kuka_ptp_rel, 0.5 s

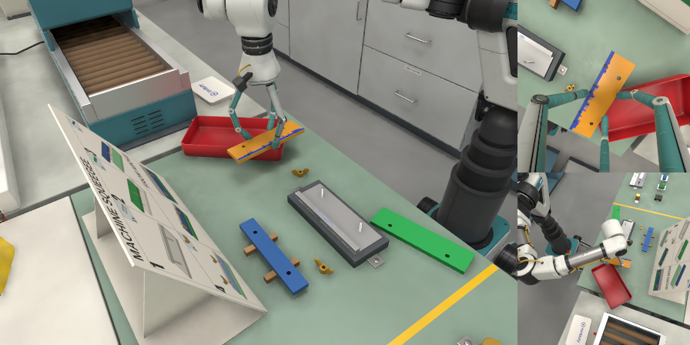R joints 112 54 -98 86 -82 94 -54, 592 -284 929, 0 1 -100, -8 -100 -1, 58, tips 0 -40 199, 28 18 198, -28 19 199. Torso joints 247. Camera 1009 277 1427, -43 -62 -66, -78 62 -7

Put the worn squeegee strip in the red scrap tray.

PTP_REL {A1 -0.33, A2 7.09, A3 -0.62, A4 -4.77, A5 -2.03, A6 0.38, A7 22.24}
GRIP(42.9)
SET_middle({middle_x -2.0, middle_y -0.6, middle_z 0.6})
